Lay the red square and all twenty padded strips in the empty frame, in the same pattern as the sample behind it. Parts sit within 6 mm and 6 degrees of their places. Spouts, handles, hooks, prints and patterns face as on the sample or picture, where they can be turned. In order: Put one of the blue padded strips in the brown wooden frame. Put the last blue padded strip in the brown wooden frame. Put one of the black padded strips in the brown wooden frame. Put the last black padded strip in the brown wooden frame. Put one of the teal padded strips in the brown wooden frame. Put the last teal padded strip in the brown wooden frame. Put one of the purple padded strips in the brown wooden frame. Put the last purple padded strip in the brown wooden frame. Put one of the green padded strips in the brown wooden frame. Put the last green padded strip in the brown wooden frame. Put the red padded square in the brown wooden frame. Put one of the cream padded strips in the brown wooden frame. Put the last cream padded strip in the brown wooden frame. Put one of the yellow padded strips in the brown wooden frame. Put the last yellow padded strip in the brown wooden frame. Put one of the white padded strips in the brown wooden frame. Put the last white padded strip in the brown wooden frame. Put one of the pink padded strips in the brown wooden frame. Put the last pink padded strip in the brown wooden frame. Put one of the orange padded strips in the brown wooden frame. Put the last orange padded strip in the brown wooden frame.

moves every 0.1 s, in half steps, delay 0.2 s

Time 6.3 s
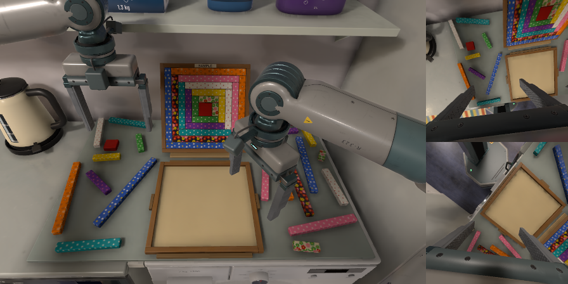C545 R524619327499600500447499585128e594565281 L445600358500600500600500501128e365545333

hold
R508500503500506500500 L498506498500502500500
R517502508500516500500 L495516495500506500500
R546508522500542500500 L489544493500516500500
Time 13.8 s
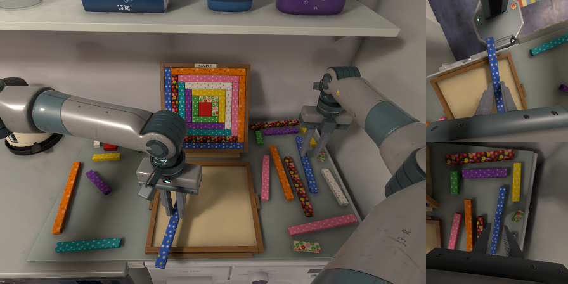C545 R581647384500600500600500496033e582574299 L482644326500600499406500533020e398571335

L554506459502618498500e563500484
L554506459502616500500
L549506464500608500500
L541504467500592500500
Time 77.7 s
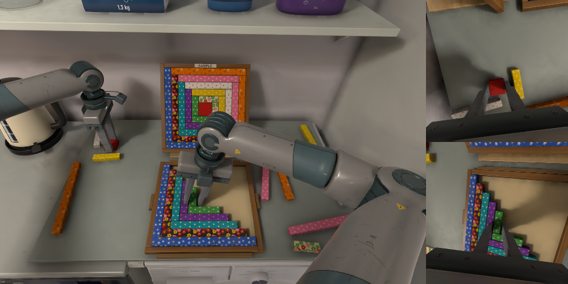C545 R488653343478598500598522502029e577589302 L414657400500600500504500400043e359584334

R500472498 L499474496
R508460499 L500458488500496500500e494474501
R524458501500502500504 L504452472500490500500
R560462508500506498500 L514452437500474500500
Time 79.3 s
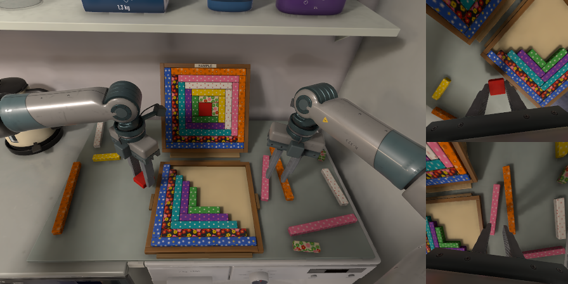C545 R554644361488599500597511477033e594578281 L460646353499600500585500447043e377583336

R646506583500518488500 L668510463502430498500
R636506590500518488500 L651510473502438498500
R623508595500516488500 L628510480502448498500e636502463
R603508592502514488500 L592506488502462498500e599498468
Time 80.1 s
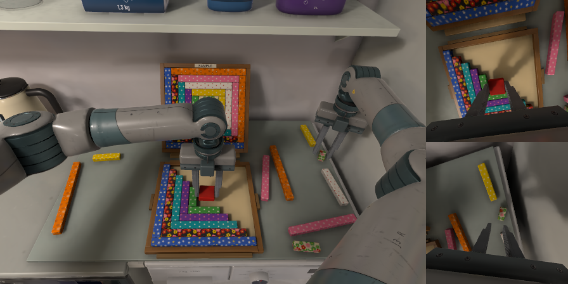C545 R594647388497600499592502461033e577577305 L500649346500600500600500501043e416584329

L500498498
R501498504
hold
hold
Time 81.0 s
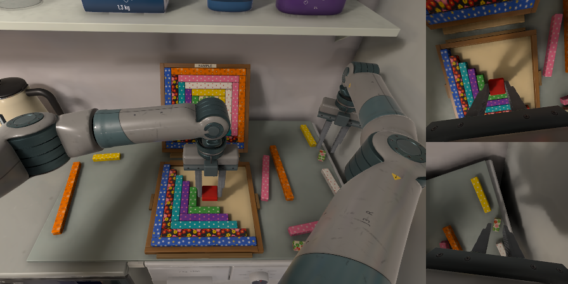C545 R597648393500600501591500459033e572576310 L501649346500600500600500502043e417585329

hold
hold
R495496495
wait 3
R495508495500502500500 L499510496
R495522493498506500500 L499524494502500500500
R495532493 L499532492
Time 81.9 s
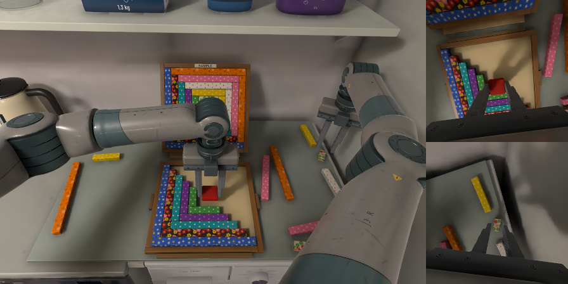C545 R597648393500600501591500459033e572576310 L501649346500600500600500502043e417585329

R497532496500506500500 L497532490
R497526496 L497524490
R497518496 L498516488
R497510496 L497508490
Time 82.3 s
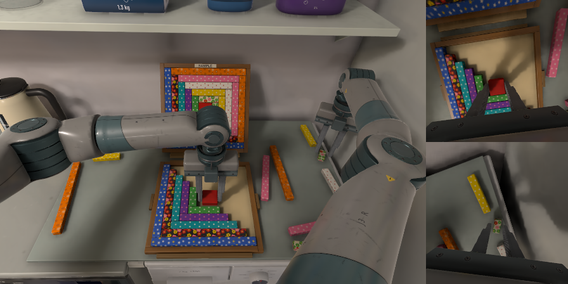C545 R597653392500600500590500456033e571579310 L501654345500600500600500502043e417588328

R497504496500500500477 L497504492500500500510
L497502496500500500505
hold
hold
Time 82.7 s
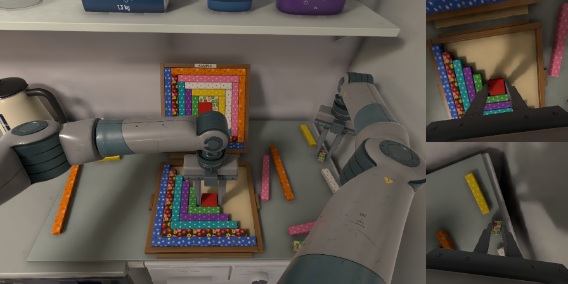C545 R597655392500600500590500456021e571580311 L501656344500600500600500502048e417589328

R497494496 L498494498
R497484496 L498480498
R497472496 L496464499
R493460491500494500500 L488452500500502500500
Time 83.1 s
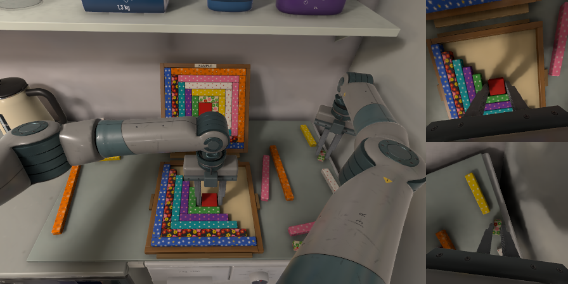C545 R597655392500600500590500456021e571580311 L501655344500600500600500502048e417589328

R488456482500484500500 L471450502500508500484
R477458463500460500500 L436454508500522500500e440472525
R461462445500438500500 L397462515500536500500
R444470430500414500500 L358470524500548500500
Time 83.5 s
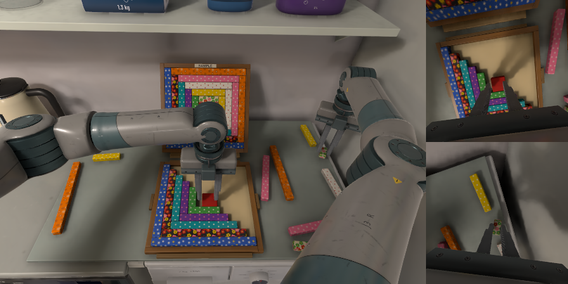C545 R596649391500600500593500463021e575577307 L497648345500600500600500498032e413585330

R431476423500402502500 L335476531500554500500
R424482420500392502500 L324482536498558500500
R419486421498390502500 L323486540498560502500
R415490426498388502500 L325488544498562502500e342488504
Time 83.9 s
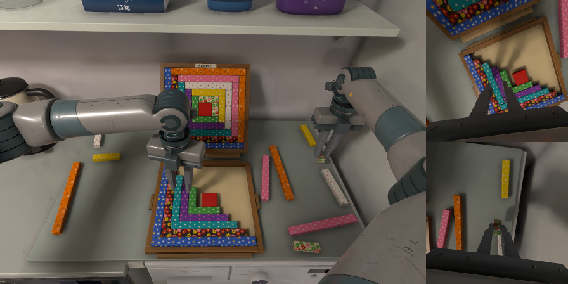C545 R587645380501600501599499512021e586576293 L474644349500600501596500471032e389583336

R412492432498388502500 L326490550500562502500e343486494
R408494436498388502500 L327492556500562500500e350484487
R405494439498390502500 L329496561500562500500
R402496445498390502500 L332498567500562502500
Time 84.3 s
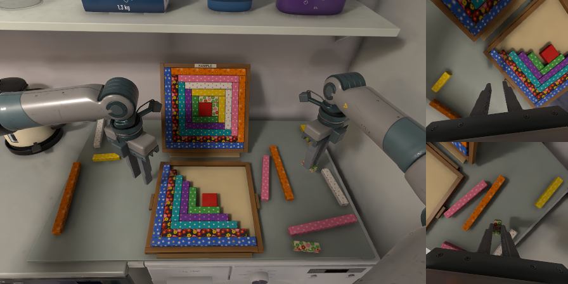C545 R574644368501600501574499567021e592575284 L446643357501600501580500440032e363581335

R402496449498390502500 L335500573500562502500
R399498453498388502500 L342502584500560502500
R399500457498388502500 L349506591500560500500
R396500458498388502500e492502515 L365508589500554500500
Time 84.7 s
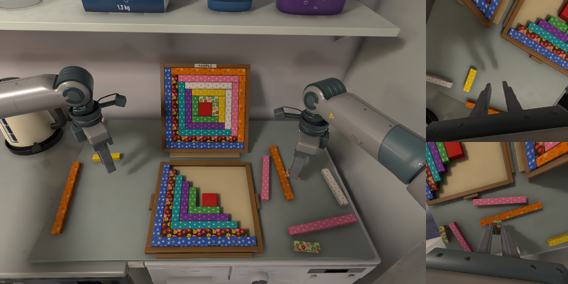C545 R559643360501600501522499598021e594576282 L420643368500600500555500417032e343580330

R396500462500390502500e487500525 L389508582502548500500
R396502464500390502500 L422506560502534500500
R395502466500390502500 L450502540502522502500
R395504468500390500500 L475500519502512502500
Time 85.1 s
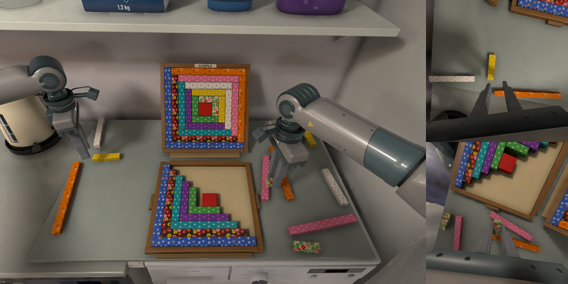C545 R542644354500600500461500592021e592576284 L400644381501600500531499405032e334579327

R395504472500390500500
R394506474500390500500
R394506476498392500500
R404506478498402500500e461508555
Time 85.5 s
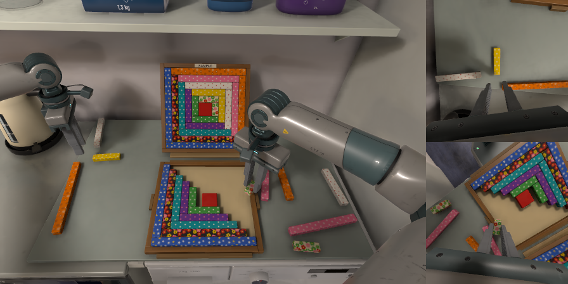C545 R526645349500600501415500553021e588578291 L397644384500600500526500403032e334579326

R418506481500416500500e463502550
R441504486500440500500 Le502498500
R461502491500462502500
R480498495500480502500
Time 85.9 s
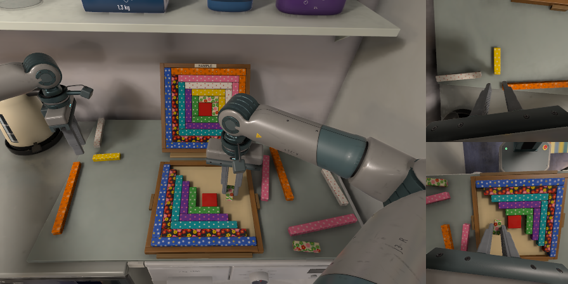C545 R512646346500600500400500507021e583578298 L397645384500600500526500403032e334579326

hold
hold
hold
hold
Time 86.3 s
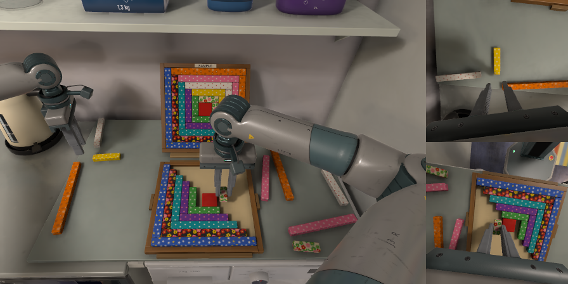C545 R510646346499600500400499498021e582578299 L397644384500600500526500403032e334578326

R498498498
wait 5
R500500500
hold
hold
hold
hold
R500510500
R499522504500500498500
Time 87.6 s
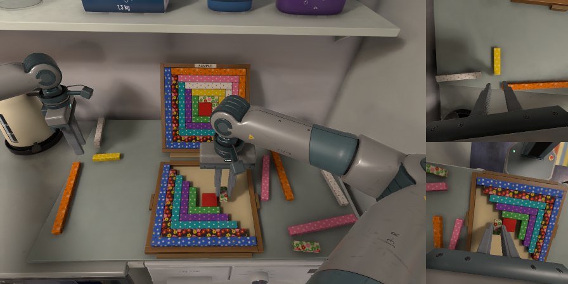C545 R510647346499600500400499498021e582578299 L397644384500600500526500403032e334578326

R498530504
R496528501
R491520495
R485510490
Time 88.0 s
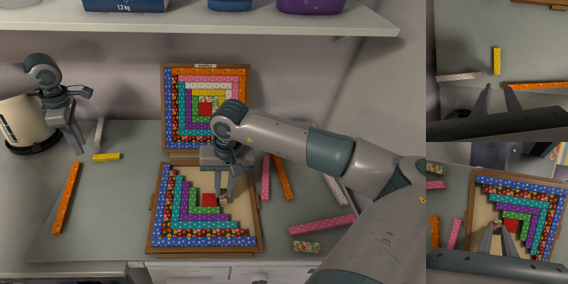C545 R510650347500600500400500498021e581580300 L397644384500600500526500403032e334578326

R479504489
R477500491
R479500493
R480498495
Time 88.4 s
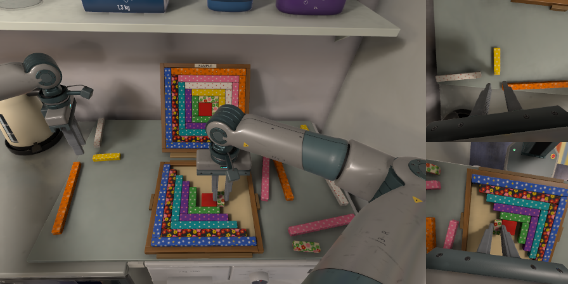C545 R507652345500600500400500498021e580581301 L397644384500600500526500403032e334578326

R486498496
R492498497500500500510
R496498498500500500508
hold
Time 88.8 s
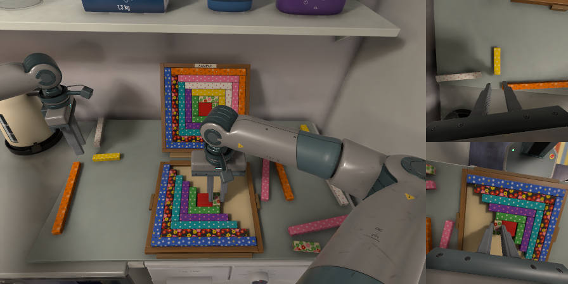C545 R505653345500600500400500498026e578582302 L397644384500600500526500403032e334578326

hold
R498496498
R498482498
R500468498500502500500
R506456497500506500500
R519454492500516500504
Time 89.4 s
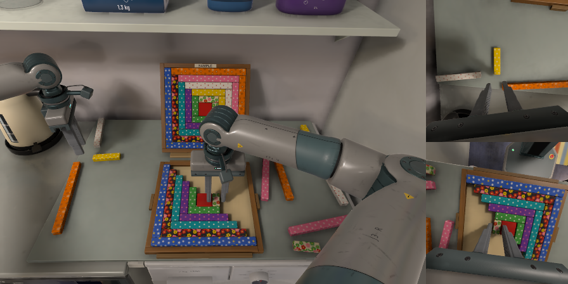C545 R505652345500600500400500498029e578582303 L397644384500600500526500403032e334578326

R544458486500540500500
R571464479500566500500
R596472472500590500500
R613480468500604500500
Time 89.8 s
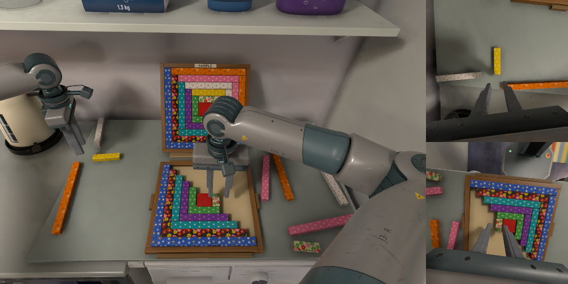C545 R509645344500600500401500510033e583578298 L397644384500600500526500403032e334578326

R621488465500610500500
R625494466500612500500
R624502464500614498500
R621506465500612498500
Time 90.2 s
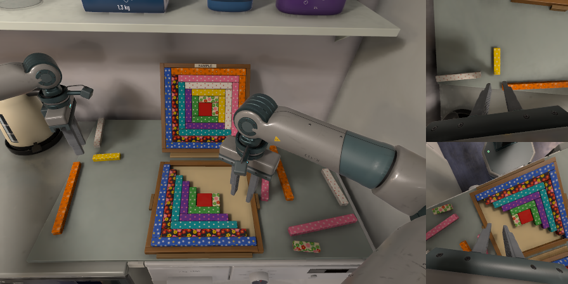C545 R527642340500600500421500562033e593576282 L398644384500600500526500403032e334578326

R611510468500602498500
R596510472500588500500
R567508478500564500500
R542504487500540500500
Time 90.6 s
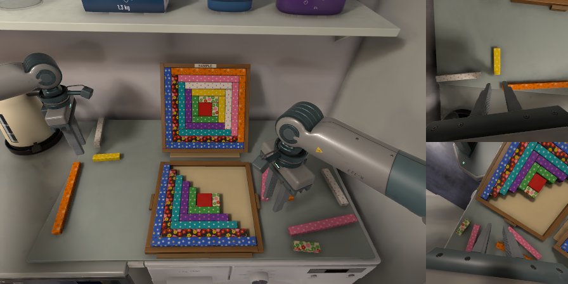C545 R546643335500600500470500595033e600575267 L398644384500600500526500403032e334578326

R519500494500520498500
R506500497
hold
hold
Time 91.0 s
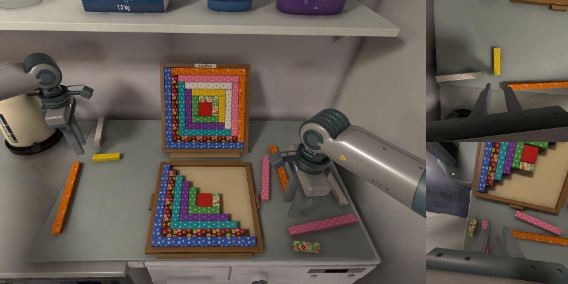C545 R553644333500600500493500600033e602574263 L398644384500600500526500403032e334578326

R498496498500500500500
R498496498
B499502495
B498507480
B496513463
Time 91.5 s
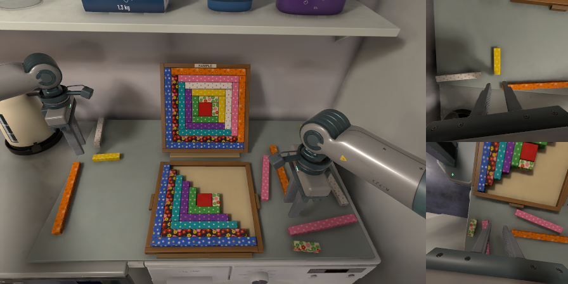C545 R554644333500600500494500600033e602574262 L398644384500600500526500403032e334578327

B495517453
B495517455
B497512468
hold
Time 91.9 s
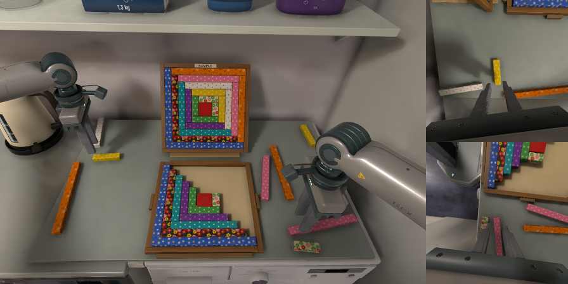C545 R560644321500600500503500600033e601574247 L409644386500600500517500401032e340578334

hold
hold
hold
hold
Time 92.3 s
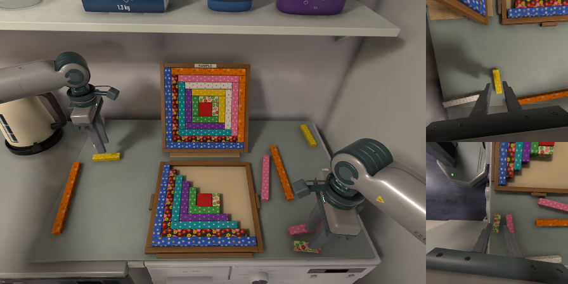C545 R562644314500600500508500600033e599574237 L415645387500600500512500401032e344578339

hold
hold
hold
hold
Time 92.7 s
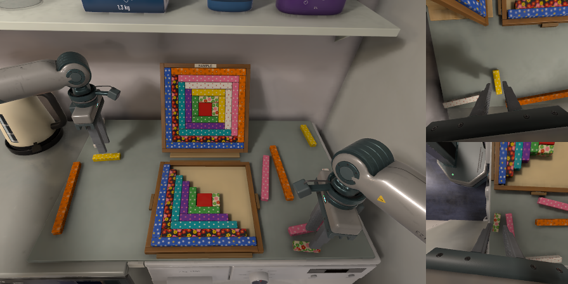C545 R562644313500600500508500600033e600574237 L415644386500600500512500401032e344578339

hold
hold
R496502498 L496504498
R497508496 L494510497
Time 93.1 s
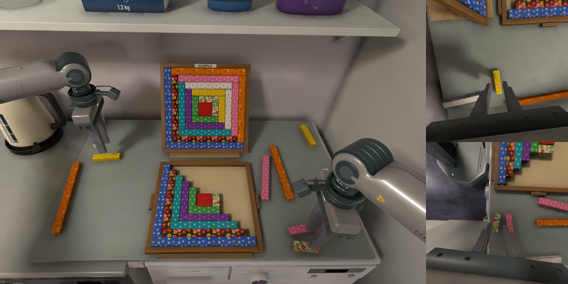C545 R562644314500600500508500600033e600574237 L415644386500600500512500401032e344578339

R497514496 L492516497
R497516496 L492516497
hold
R498506498
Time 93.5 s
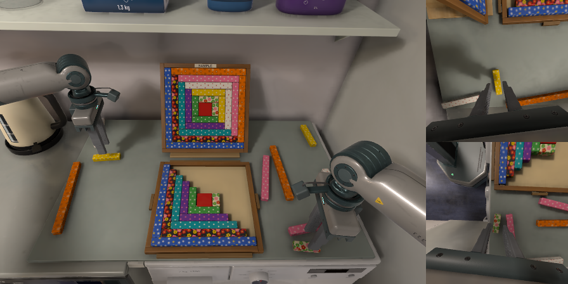C545 R562646313500600500508500600033e600575237 L415647386500600500512500401032e343580338

hold
L498500498
hold
hold
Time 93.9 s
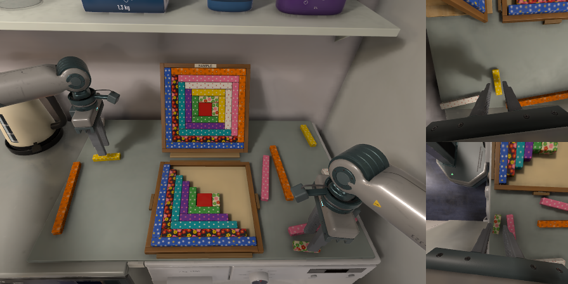C545 R562647313500600500508500600033e600575237 L414647386500600500512500401032e343580338

hold
R496510498
R496522498
R496532498500498500500
R496532498
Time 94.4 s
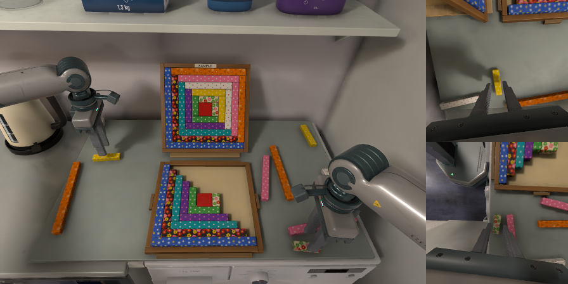C545 R562648313500600500508500600033e599575237 L414647386500600500512500401032e343580338

R498526498
R498518500
R498510500
R498504498500500500477
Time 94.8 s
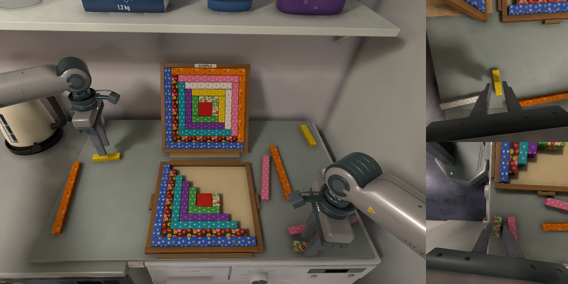C545 R562653313500600500507500600033e599577237 L414647386500600500512500401032e343580338

R498500498
hold
hold
hold
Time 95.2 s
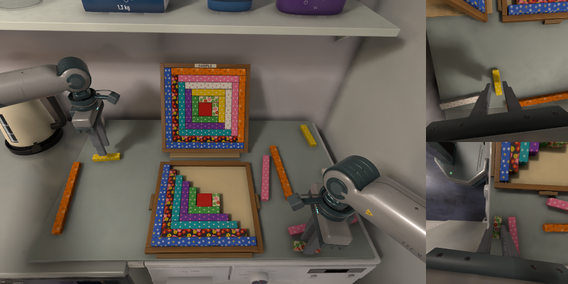C545 R562655313500600500507500600021e599577237 L414647386500600500512500401032e343580338

R498488498
R496476499
R489462505
R478454511
R452454530500498498500
R423458551500496498500
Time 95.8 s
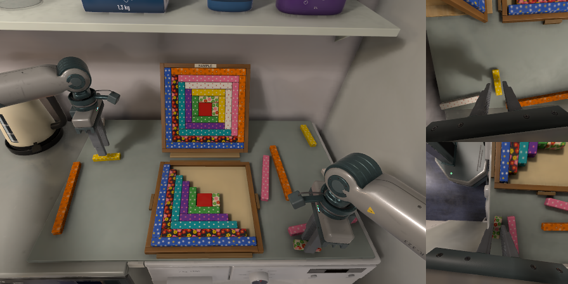C545 R561651313500600500508500600021e599576238 L414647386500600500512500401032e343580338

R396468571500494500500
R378476583500494500500e460514638
R372482588500494500500
R368488588502494500500
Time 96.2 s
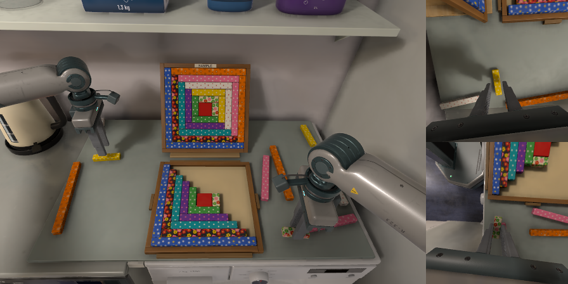C545 R550645321500600500505500600021e595578253 L414647386500600500512500401032e343580338

R368494588502494500500
R368500588502494500500
R368504588502494500500
R370508588502494500500
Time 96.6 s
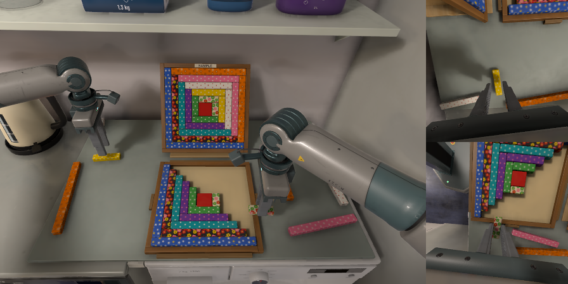C545 R529644335500600500502500600021e585581276 L414648386500600500512500401032e343580338

R381510579502494500500e409514611
R397510567e417510592
R425508547e439502565
R454504528502498500500e458504541
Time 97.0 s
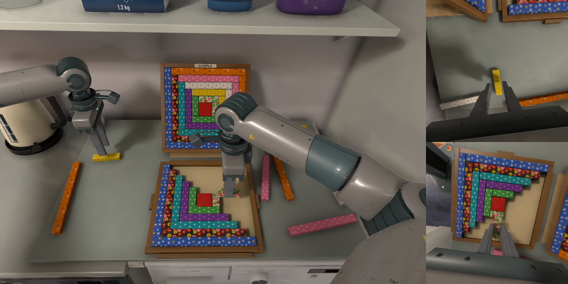C545 R509645349500600500499500600021e570583294 L414648386500600500512500401032e343580338

R478502513
R491500505
hold
hold
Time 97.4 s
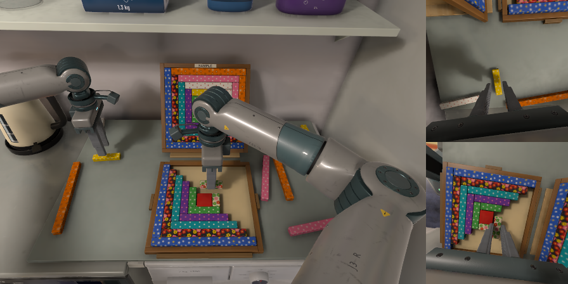C545 R501646354500600500498500600021e565583299 L414647386500600500512500401032e343580338

L498498498
hold
hold
hold
hold
